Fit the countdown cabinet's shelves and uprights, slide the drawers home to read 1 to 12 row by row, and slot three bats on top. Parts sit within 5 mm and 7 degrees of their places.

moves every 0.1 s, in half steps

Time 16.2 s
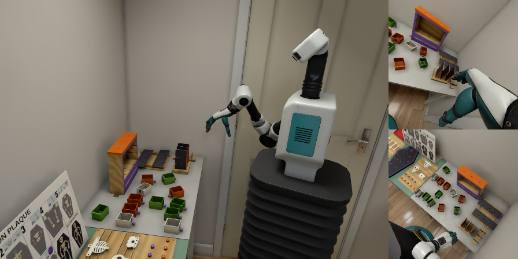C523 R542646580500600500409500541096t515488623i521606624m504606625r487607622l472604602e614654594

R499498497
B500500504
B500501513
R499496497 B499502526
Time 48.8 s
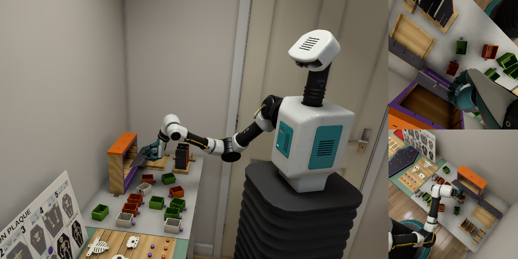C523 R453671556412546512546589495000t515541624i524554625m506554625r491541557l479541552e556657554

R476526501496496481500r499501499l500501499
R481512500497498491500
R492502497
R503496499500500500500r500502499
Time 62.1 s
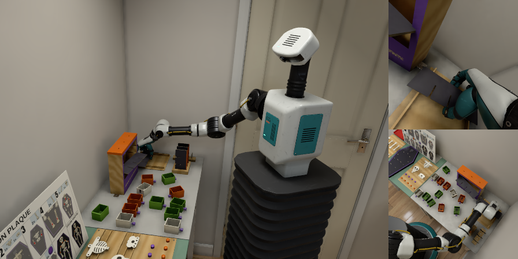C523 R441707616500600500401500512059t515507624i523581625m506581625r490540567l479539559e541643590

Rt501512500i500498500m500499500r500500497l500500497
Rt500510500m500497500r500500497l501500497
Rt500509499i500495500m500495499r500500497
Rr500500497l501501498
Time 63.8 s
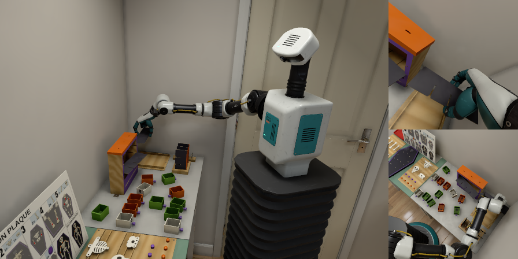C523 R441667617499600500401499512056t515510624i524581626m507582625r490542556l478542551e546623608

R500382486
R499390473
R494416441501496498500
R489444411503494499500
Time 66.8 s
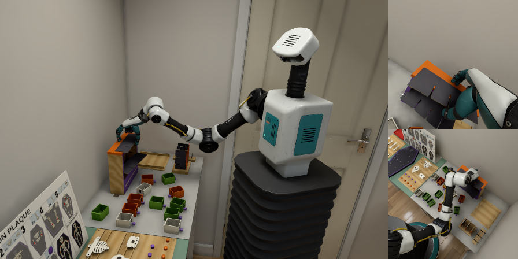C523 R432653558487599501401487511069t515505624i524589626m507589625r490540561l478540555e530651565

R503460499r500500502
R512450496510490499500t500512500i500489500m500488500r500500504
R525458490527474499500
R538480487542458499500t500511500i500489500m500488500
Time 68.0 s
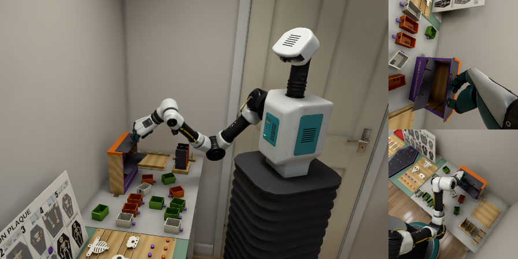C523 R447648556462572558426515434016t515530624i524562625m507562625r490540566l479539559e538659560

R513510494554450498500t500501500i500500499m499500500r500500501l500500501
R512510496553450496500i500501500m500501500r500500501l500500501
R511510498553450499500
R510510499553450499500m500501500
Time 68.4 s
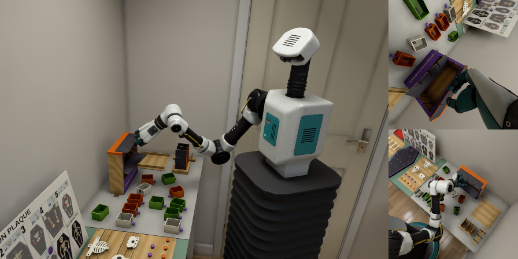C523 R448650556442549565451542424016t515531625i524562625m506562625r490540566l479539560e543663558

R510510499553452499500
R510510499554452498500
R510510499555450500500
R509510501555450500500
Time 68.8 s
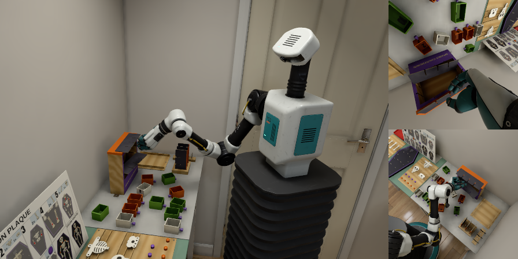C523 R449652556421527555475569432016t515531625i524562625m506562625r490540566l479539560e550665560

R508510503555450500500
R508508503555452500500
R508508503555450500500
R508508503555450500500
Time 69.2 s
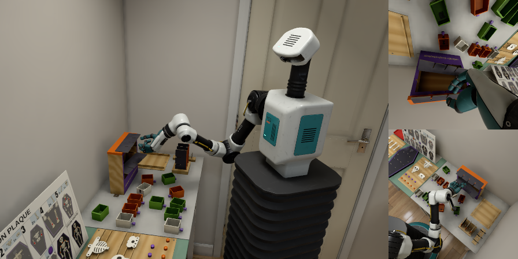C523 R450654556406509533494590457016t515531625i524562625m506562625r490540566l479539560e557666567

R508506503554450502500
R507506504554452502500
R504506505551454503500
R492504504542462502500
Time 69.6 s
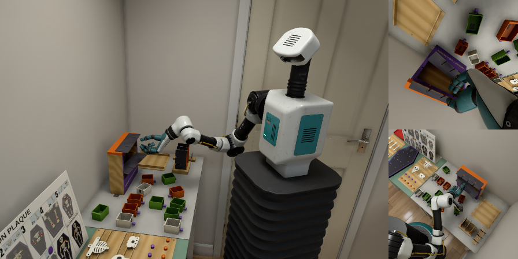C523 R450655556400501503501600490016t515531625i524562625m506562625r490540566l479539560e563662578

R473502504528474502500
R469500503513486502500
R480498501
hold
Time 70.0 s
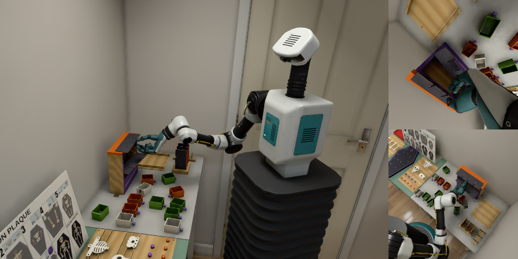C523 R446656557400500494500600499016t515531625i524562625m506562625r490540566l479539560e561660582

hold
hold
R487498498
R471498500500498500500
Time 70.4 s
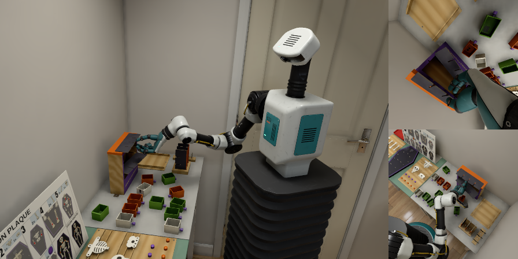C523 R444656557400500494500600499016t515531625i524562625m506562625r490540566l479539560e561660581

R463498502
R467498502501496498500
R480498501
hold
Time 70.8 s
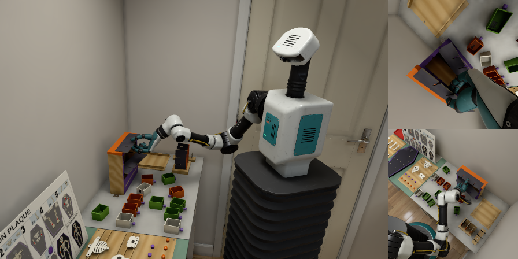C523 R439656557400501492501600500016t515531625i524562625m506562625r490540566l479539560e556660579

hold
hold
Rt500506500i500496500m500496500
hold
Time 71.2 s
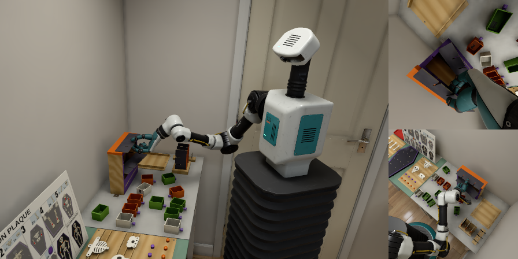C523 R439656557400501492501600500012t515533625i524560625m506561625r490540566l479539560e556659579

Rt500506500i500496500m500496500
Rt500505500i500496500m500496500
Rt500505500i500496500m500496500
Rt500505500i500495500m500496500
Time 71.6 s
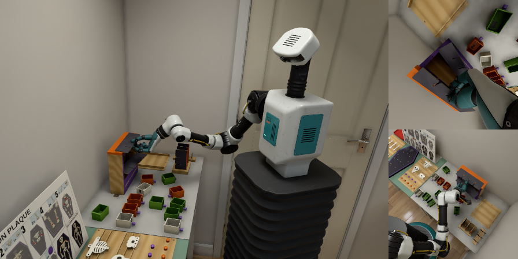C523 R439656558400501492501600500002t515539625i524556625m506556625r490540566l479539560e556659579

Rt500505499i500495500m500496500
Rt500503499i500499500m501500500
Rt501508497i499498499m500498499r500500499l500500499
Rt501514495i498496497m500496497r500500497l501500497
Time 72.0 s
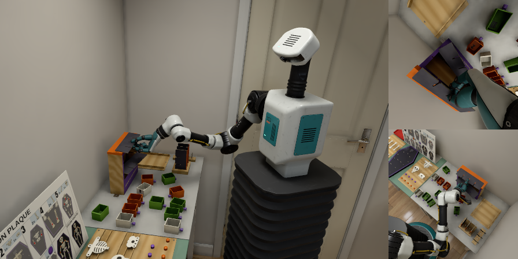C523 R439656558400501492501600500000t515540625i524555626m507555625r490540566l479539560e556659579

Rt501516494i498493497m499493496
Rr500500497
R507490497r500500497l501500497
R518476495
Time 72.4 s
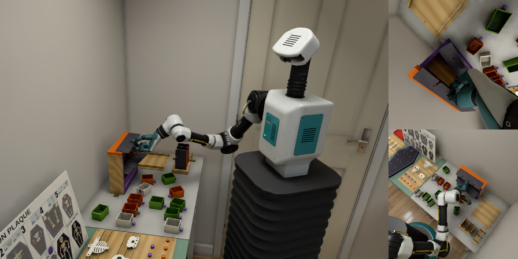C523 R439655557400501492501600500000t515541624i523554625m506555625r490540562l479539556e556659580

R538472494r500500497
R562482490t502514495r500500497l500500498
R570496489499502497500
R563504489498504489500r500501497l500500498
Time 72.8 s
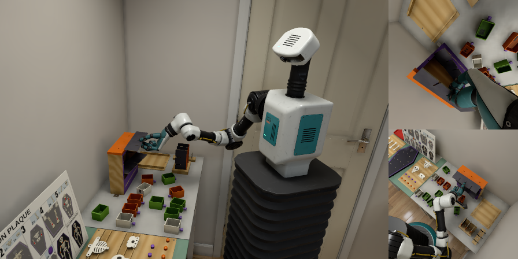C523 R451653556400502492502600499000t515541624i524554625m506555625r491540559l479539554e562657587

R542508492497506476500
R516512494496508466500
R498514496497506462500r499501499l500501499
R492518497495504461500
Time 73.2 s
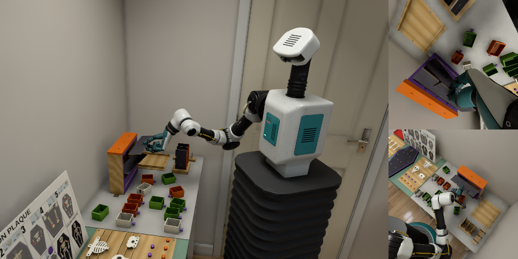C523 R454657556403524496524597496000t515542624i524554625m506555625r490541557l479540552e558657585

R494518498493500460500
R494516501493496460500r500502499l500501499
R487514501494494465500
R476514503498496474500
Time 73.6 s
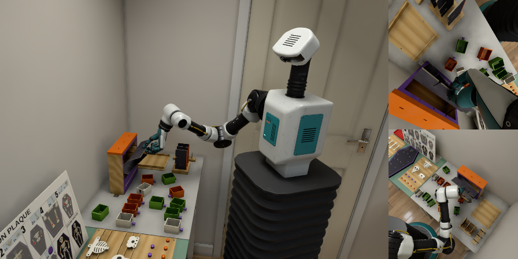C523 R452661556412547493548588494000t515542624i524555625m506555625r490543556l478541551e548653583

R476512501498498484500
hold
R497498498
hold
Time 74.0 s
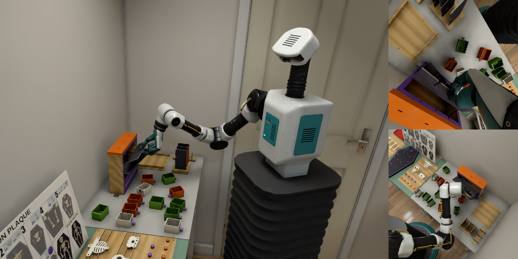C523 R450663557414551492552585494000t515542624i524554625m506555625r490543556l478541551e543654579

hold
R493494500502502494500
R483492501502502487500
R479494498501502488500
